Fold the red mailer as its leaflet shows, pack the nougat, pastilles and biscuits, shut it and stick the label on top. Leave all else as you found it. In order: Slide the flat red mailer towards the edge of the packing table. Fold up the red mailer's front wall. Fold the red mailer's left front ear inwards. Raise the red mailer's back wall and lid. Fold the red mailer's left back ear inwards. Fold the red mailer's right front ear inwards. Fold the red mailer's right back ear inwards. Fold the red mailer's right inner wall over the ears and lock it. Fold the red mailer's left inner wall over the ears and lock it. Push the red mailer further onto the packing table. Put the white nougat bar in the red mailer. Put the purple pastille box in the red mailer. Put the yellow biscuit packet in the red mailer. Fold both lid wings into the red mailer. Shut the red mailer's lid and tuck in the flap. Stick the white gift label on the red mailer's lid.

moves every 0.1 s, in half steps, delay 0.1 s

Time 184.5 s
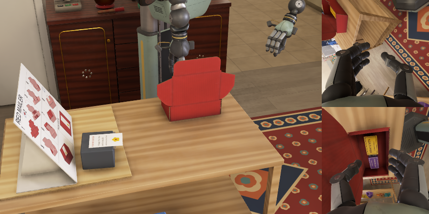C531 R518694640500600500481500598066t500457645i523540647m500540647r477540647e456580644 L630702710454577455554564555027t500523645i523479647m500479646r477479646e654629816

R498484501e496484501 L498484501e501484497
R498468501e498468501 L499468503e501468497
R496458501e498458501 L498458501e501458497
R497462503e502458499 L498460501e501458497
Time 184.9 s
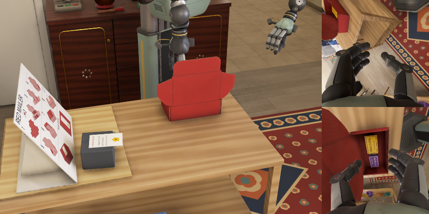C531 R518690640500600500481500598066t500457645i523540647m500540647r477540647e455576645 L630698710454577455554564555027t500523645i523479647m500479646r477479646e654626816

R499472503e504464499 L498472501e501464496
Re504482499 L498490501
hold
hold
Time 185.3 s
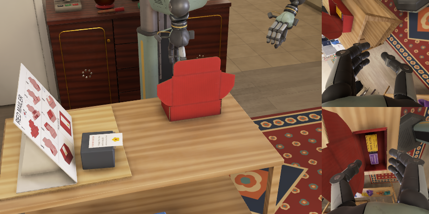C531 R517683640500600500481500598066t500457645i523540647m500540647r477540647e455570644 L630692710454577455554564555027t500523645i523479647m500479646r477479646e654619816

hold
hold
L499500503 B500500499
B497500491
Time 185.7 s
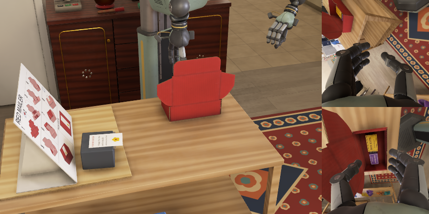C531 R517683640500600500481500598066t500457645i523540647m500540647r477540647e455570644 L630692710454577455554564555027t500523645i523479647m500479646r477479646e654619816

B494499478
B490498463
B486498451
R494502500 B482497440
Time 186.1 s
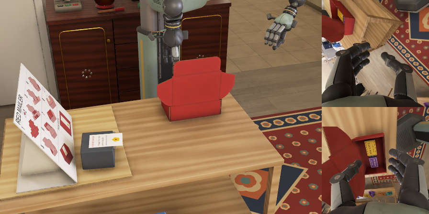C531 R509683642500600500487500599066t500457645i523540647m500540647r477540647e446570650 L625692704451577458557564551027t500523645i523479647m500479646r477479646e655619809

B481497434
B480497430
B480498428
B480498429
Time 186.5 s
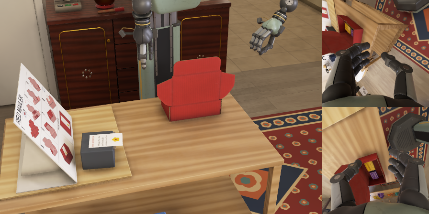C531 R479683651500600500507500600066t500457645i523540647m500540647r477540647e420570671 L605692690445577468566564539027t500523645i523479647m500479646r477479646e656619787

B482498437
B484498444
B488498455
B492498468
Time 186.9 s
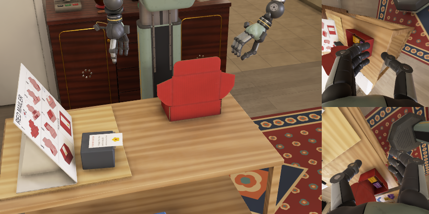C531 R452683666500600500526500597066t500457645i523540647m500540647r477540647e398570697 L583692680439577480573564525027t500523645i523479647m500479646r477479646e652619764

B495499483
hold
hold
hold
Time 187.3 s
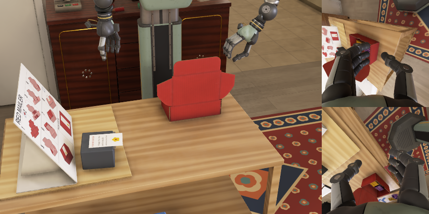C531 R444684672500600500532500595066t500457645i523540647m500540647r477540647e392570706 L576692677438577484574564521027t500523645i523479647m500479646r477479646e650619757

hold
hold
E502500
E516501
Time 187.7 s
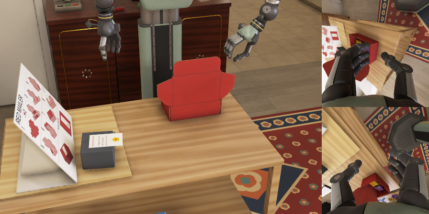C531 R444683672500600500532500595066t500457645i523540647m500540647r477540647e392570706 L576692677438577483574564521027t500523645i523479647m500479646r477479646e650619758

E543504
E577507
E608510
E630512
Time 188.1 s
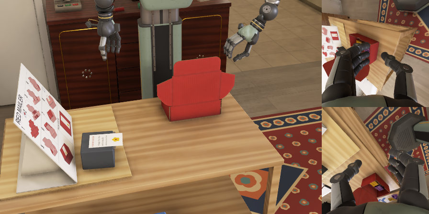C531 R444683672500600500532500595066t500457645i523540647m500540647r477540647e392570706 L576692677438577483574564521027t500523645i523479647m500479646r477479646e650619758

E639513
E635513
E617512
E587509
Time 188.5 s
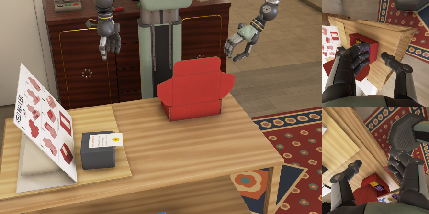C531 R444683672500600500532500595066t500457645i523540647m500540647r477540647e392570706 L576692677438577483574564521027t500523645i523479647m500479646r477479646e650619758

E551505
hold
hold
hold
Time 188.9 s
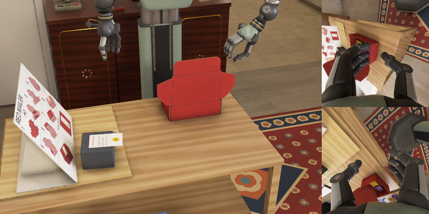C531 R444683672500600500532500595066t500457645i523540647m500540647r477540647e392570706 L576692677438577483574564521027t500523645i523479647m500479646r477479646e650619758

hold
hold
hold
R473502458475496503500t500502500i500498500m500498500r500498500 L495490473480524488500t500502500i500498500m500498500r500498500
R447500415450492505500t500506500i500494500m500494500r500494500 L491480441460546474500
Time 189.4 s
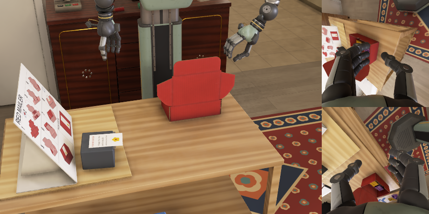C531 R444683671500600498531502595065t500457645i523540647m500540647r477540647e392570706 L576692677439577483575564518027t500523645i523479647m500478646r477479646e650619758

R434502398442486507500t500509500i500491500m500491500r500491500 L487474430453556469500m500499500
R430502395439480509500t500511500i500489500m500489500r500489500 L486474432453558469500
R432502396439478511500t500512500i500489500m500489500r500489500 L489476437455558469500
R434500398441480509500t500511500i500495500m500495500r500495500 L491478441457558468500e474462442
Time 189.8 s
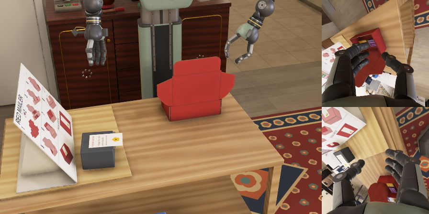C531 R430684647498590456519543588047t500466645i523530647m500531647r477530647e381578714 L574686661449583479583543465030t500525645i523477647m500477647r477477647e646615744

R434500398447480510500t500505500i500495500m500494500r500495500e431616562 L492480444458558466500
R445502402458478508500t500505500i500496500r500496500e457588547 L492480446460558466500
R496502426471476503500t500502500i500497500m500498500r500498500e476576520 L492488446462560464500
R551500455482474497500t500501500m500499500r500499500e486586501 L494496446466558465500
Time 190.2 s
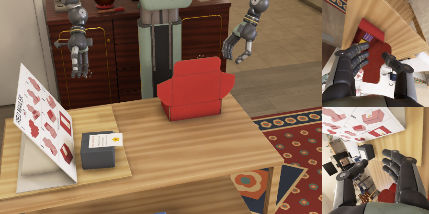C531 R418684625503571429503571571032t500474645i523524647m500524647r477524647e368600725 L572682649460588474564506423030t500525645i523477647m500477647r477477647e641608733

R569500478489478492500t500501500i500499500m500498500r500499500e496554489 L495502450475544473500
R563500491493484493500m500499500e511488472 L498504459485528483500
R562498497495486493500e520454461 L497506463490522488500
R563500500496484491500e522458461 L497508463490520488500
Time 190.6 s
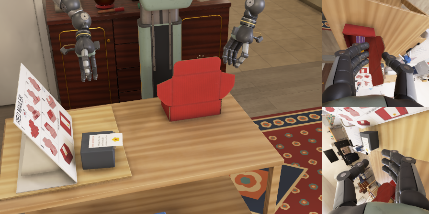C531 R432683620517565426496576565030t500475645i523523647m500523647r477523647e367609723 L571682638468590470537483409030t500525645i523477647m500477647r477477647e634603724

R576498494504482489500e537444442 L497506475491512492500
R603498491516478489500 L500502492496504497500
R624498489529474487500
R630498488539476489500
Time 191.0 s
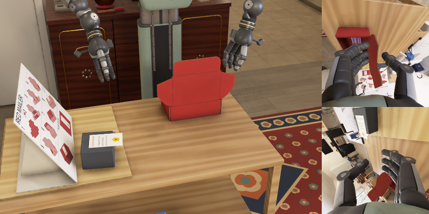C531 R451683618532568434493571570030t500475645i523523647m500523647r477523647e375596710 L571682633470590469528477407030t500525645i523477647m500477647r477477647e630602719

R626498489546480492500
R624496489548482493500
R625496487551486497500
R618498488552492506500e637492420
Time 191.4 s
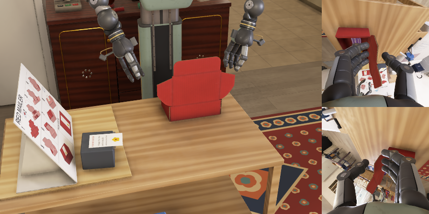C531 R479683615544583466485544589030t500475645i523523647m500523647r477523647e399583689 L571683633469590469528478407030t500525645i523477647m500477647r477477647e630602719

R589498494537498507500e598512443 L500502502
R540500502516500503500e541514475
hold
hold
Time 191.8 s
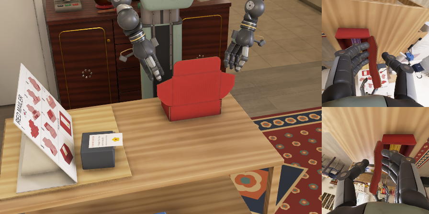C531 R495683614541590487482522596030t500475645i523523647m500523647r477523647e419583677 L572683632469590469529478407030t500525645i523477647m500477647r477477647e630603719

hold
R500502500500500500500
hold
L504504501
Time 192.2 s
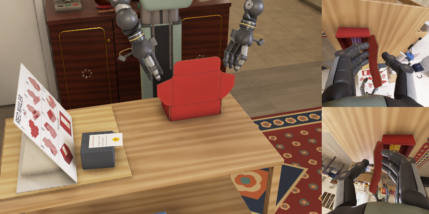C531 R494683614542590487482523596030t500475645i523523647m500523647r477523647e419583677 L571683633469590469529478407030t500525645i523477647m500477647r477477647e630603719

L504502503
hold
hold
hold
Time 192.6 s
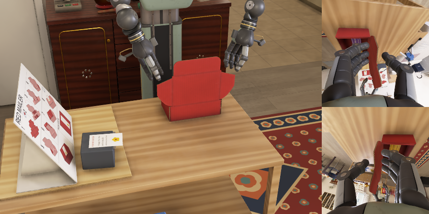C531 R494683614542590487482523596030t500475645i523523647m500523647r477523647e419583677 L572683633469590469528478407030t500525645i523477647m500477647r477477647e631603719

R466456498
R433414500
R412408522
R405426551
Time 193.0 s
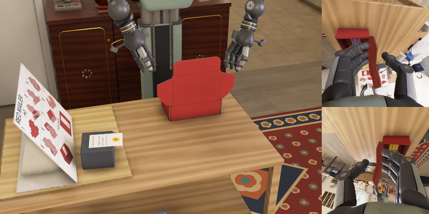C531 R485671614542590486482523596030t500475645i523523647m500523647r477523647e414579682 L572683633469590469528478407030t500525645i523477647m500477647r477477647e631603719

R402434565
R401440571e417486582
R401440573e421496587
R410446568e433502583
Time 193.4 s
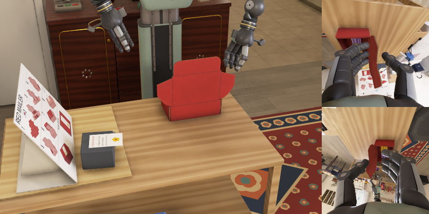C531 R464657628542590486482523596030t500475645i523523647m500523647r477523647e395573700 L572683633469590469529478407030t500525645i523477647m500477647r477477647e631603719

R445468545e464502548
R481490517502500502500
hold
hold
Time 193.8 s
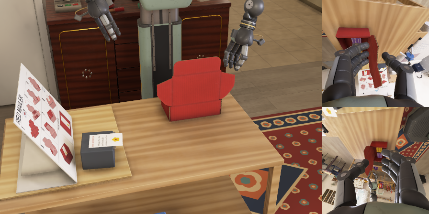C531 R454651635542590486482523596030t500475645i523523647m500523647r477523647e385574712 L571683633469590469529478407030t500525645i523477647m500477647r477477647e630603719

hold
hold
R499498506
R499498506
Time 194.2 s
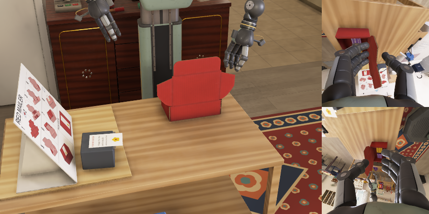C531 R455651635542590487482522596030t500475645i523523647m500523647r477523647e385574712 L571683633469590469528478407030t500525645i523477647m500477647r477477647e631603719

hold
hold
hold
hold
hold
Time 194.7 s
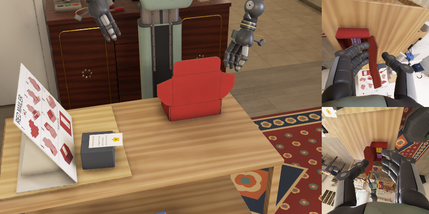C531 R455650635542590487482522596030t500475645i523523647m500523647r477523647e385574712 L572683633469590469528478407030t500525645i523477647m500477647r477477647e631603719

R496500501
R490498500498504500500
R484496497498506498500
R478494496498508498500
R471492494498508498500
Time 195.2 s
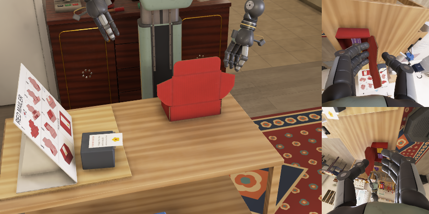C531 R453650635542590485484523596030t500475645i523523647m500523647r477523647e384575713 L572683633469590469528478407030t500525645i523477647m500477647r477477647e631603719

R464492495497510495500e488502518
R460490495497512495500
R456490494497514495500
R452490493497516493500e481514523
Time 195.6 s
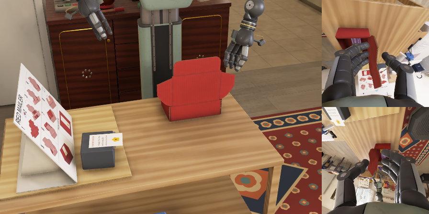C531 R445648633543588481492525597030t500475645i523523647m500523647r477523647e380576717 L571683633469590469528478407030t500525645i523477647m500477647r477477647e631603719

R448492494498518491500e481516527
R448494496498518489500e479520527
R446498496498518489500e479524527
R447500498498518489500e479528525
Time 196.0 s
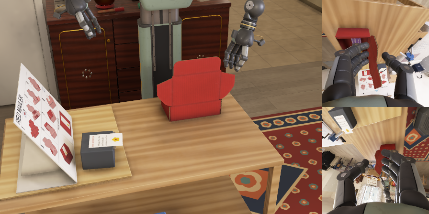C531 R434646631546585473507527596030t500475645i523523647m500523647r477523647e375581724 L571683633469590469528478407030t500525645i523477647m500477647r477477647e631603719

R449504499500518488500e477534522
R453508499501516486500e478538520
R457514500501516484500e480542519
R465518500501516484500e481548515
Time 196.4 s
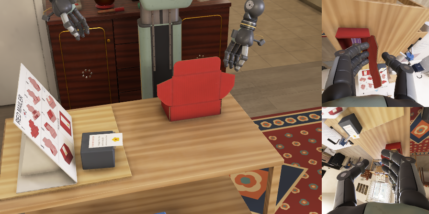C531 R423647630550580467522526594030t500475645i523523647m500523647r477523647e369590730 L571683633469590469528478407030t500525645i523477647m500477647r477477647e630603719

R474522499501514482500e484550509
R484526499501510482500e487550506
R494530497503508482500e491554496
R505532493506508481500e492560488
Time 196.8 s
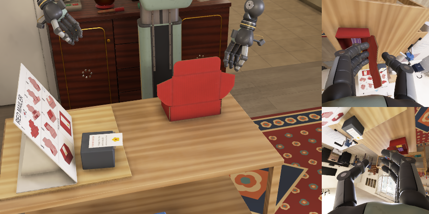C531 R417651628557573462534520592030t500475645i523523647m500523647r477523647e365602732 L571683633469590469528478407030t500525645i523477647m500477647r477477647e630603719

R516532493506504481500e497558481
R528532491505502483500e501558474
R541532489505498485500e506562469
R552528485505496485500e510560457
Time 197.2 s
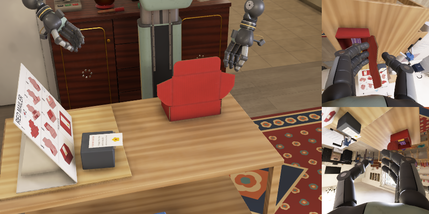C531 R421658626566566463540511591030t500475645i523523647m500523647r477523647e364614729 L571683633469590469528478407030t500525645i523477647m500477647r477477647e630603719

R560522483505494487500e516552450
R571516481504492489500e522542447
R577512480504488491500e528534438
R583508483503486494500e531526433
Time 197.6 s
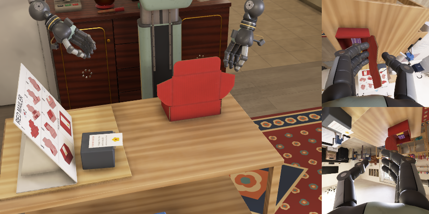C531 R433662621574560469536504593030t500475645i523523647m500523647r477523647e367624720 L571683633469590469528478407030t500525645i523477647m500477647r477477647e630603719

R584502485502486498500e534514437
R586500488502484500500e537502434
R587498492499482504500e539494432
R588496496499482508500e542488437
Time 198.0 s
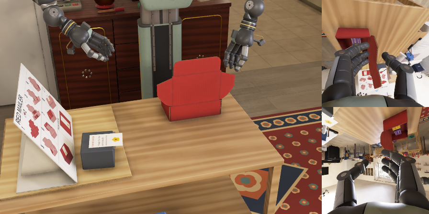C531 R452663618578558479525501597030t500475645i523523647m500523647r477523647e374628707 L571683633469590469528478407030t500525645i523477647m500477647r477477647e631603719

R584494497498482510500e546482439
R575492500496482511500e544474441
R569490501495484515500e545466445
R561488501493486517500e541460453
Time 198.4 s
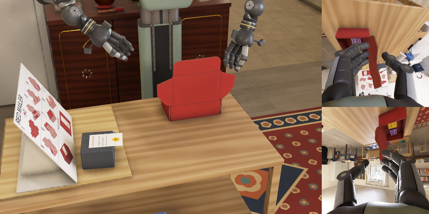C531 R470662617576564489511504599030t500475645i523523647m500523647r477523647e383624694 L571683633469590469529478407030t500525645i523477647m500477647r477477647e631603719

R553486500493486517500e545454458
R545484500493486517500e544452461
R539482499492488519500e543448465
R531484500492490519500e542450471
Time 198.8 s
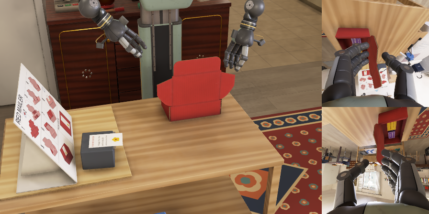C531 R481659616569573494499509600030t500475645i523523647m500523647r477523647e392615685 L572683633469590469528478407030t500525645i523477647m500477647r477477647e631603719

R525484499492492519500e539450477
R519486497490494519500e538454481
R513484496490494519500e535450486
R508486500491494517500e532454490
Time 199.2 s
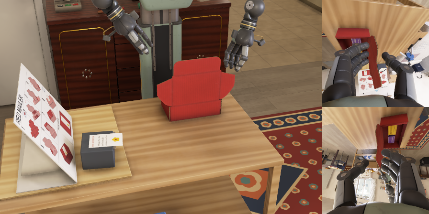C531 R487656615558581493491515598030t500475645i523523647m500523647r477523647e399604681 L572683633469590469529478407030t500525645i523477647m500477647r477477647e631603719

R504484499491496515500e530460491
R502486498493496513500e528464493
R501488496493498513500e525468495
R500490498494498511500e523472496
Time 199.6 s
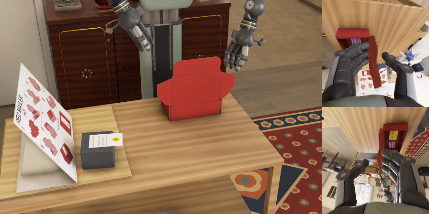C531 R487652614548587490485520597030t500475645i523523647m500523647r477523647e404596680 L572683633469590469529478407030t500525645i523477647m500477647r477477647e631603719

R498492500496498509500e519478497
R498494500497500506500e517482497
R498494500497500504500
hold
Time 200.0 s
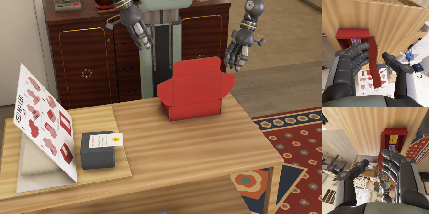C531 R487650613543590487483522596030t500475645i523523647m500523647r477523647e407591680 L572683633469590469529478407030t500525645i523477647m500477647r477477647e631603719

R500500502
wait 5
R502502502
hold
hold
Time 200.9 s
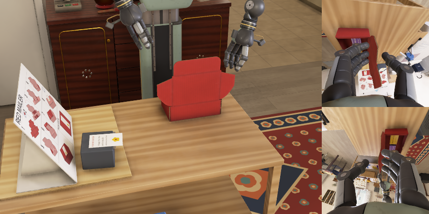C531 R487650613542590487482522596030t500475645i523523647m500523647r477523647e408590680 L572683633469590469529478407030t500525645i523477647m500477647r477477647e631603719

R509552506500502502500
R519602510498504502500
R522624512500506500500
R522614512 L498504500
